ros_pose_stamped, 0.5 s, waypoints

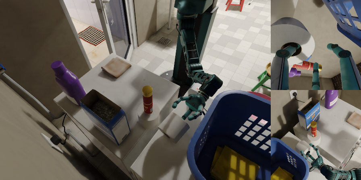R 707 326 139, 96 -15 23, -23 4 97, 86, tips 0 -59 158, 40 23 158, -41 24 159. Camera 1070 430 782, -43 -44 -79, -63 77 -9
pose: {position: {x: 0.7072, y: 0.3262, z: 0.1390}, orientation: {x: 0.471, y: 0.402, z: 0.509, w: 0.598}}
gripper: {position: 0.0856}
thumb: {thumb_x: 0.0000, thumb_y: -0.0594, thumb_z: 0.1578}
index: {index_x: 0.0404, index_y: 0.0233, index_z: 0.1584}
middle: {middle_x: -0.0409, middle_y: 0.0236, middle_z: 0.1586}

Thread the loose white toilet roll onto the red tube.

pose: {position: {x: 0.7117, y: 0.3254, z: 0.1321}, orientation: {x: 0.483, y: 0.416, z: 0.498, w: 0.588}}
gripper: {position: 0.0869}
thumb: {thumb_x: 0.0000, thumb_y: -0.0520, thumb_z: 0.1518}
index: {index_x: 0.0456, index_y: 0.0259, index_z: 0.1526}
middle: {middle_x: -0.0459, middle_y: 0.0261, middle_z: 0.1529}
